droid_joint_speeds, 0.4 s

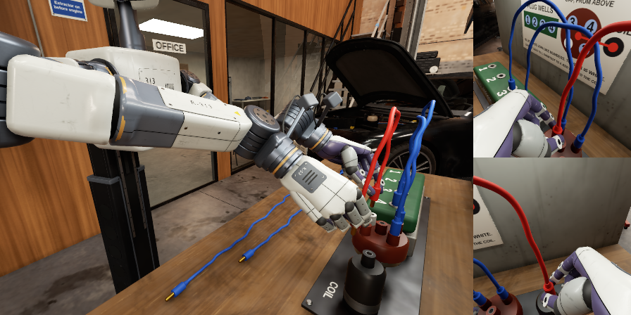R joints 91 49 -106 109 29 -65 147, 650 -202 994, 51 42 -75, 63 -77 0, 1, tips 16 35 124, 16 58 126, 7 45 63, -10 43 56, -22 42 51. L joints 52 -1 -51 79 -2 -80 108, 696 -76 995, 45 -49 -74, -74 -68 0, 2, tips 17 -35 124, 16 -59 125, 7 -45 62, -10 -43 56, -22 -42 51. Torso joints 716. Base. Camera 582 -568 1202, -34 89 -30, 94 35 -3

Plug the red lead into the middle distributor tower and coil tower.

[-0.13, -0.05, -0.01, -0.19, -0.17, 0.18, 0.11, 1.00, -0.001, -0.003, 0.002, 0.000, 0.000, 0.000, 0.000, 0.000, 0.000, 0.000, 0.000, 0.000, 0.000, 0.000, 0.000, 0.12, 0.02, -0.28, -0.25, 0.07, 0.21, 0.34, 1.00, 0.000, 0.000, 0.000, 0.000, 0.000, 0.000, 0.000, 0.000, 0.000, 0.000, 0.000, 0.000, 0.000, 0.000, 0.000, 0.003, 0.000, 0.000, 0.000]
